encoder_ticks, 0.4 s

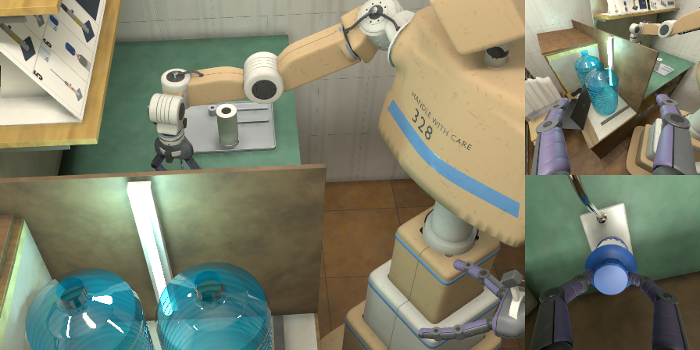R joints 54 26 21 34 -76 -93 -89, 470 -474 189, 1 0 -100, -67 75 -1, 45, tips 0 -33 146, 0 28 146. L joints 7 67 27 132 -66 28 170, 338 249 477, 38 -83 -41, -91 -42 1, 126, tips 0 75 146, 0 -74 147. Torso joints 664. Base. Camera 897 595 1463, -35 -56 -75, -83 56 -3
2660,2339,2288,2430,1188,992,1038,45,0,-33,146,0,28,146,2124,2807,2352,3545,1294,2362,3983,126,0,75,146,0,-74,147,664,0,0,2048

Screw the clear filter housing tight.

2638,2313,2343,2479,1233,939,1239,29,0,-3,136,0,-9,131,2123,2806,2353,3546,1294,2362,3984,126,0,75,146,0,-74,147,664,0,0,2048
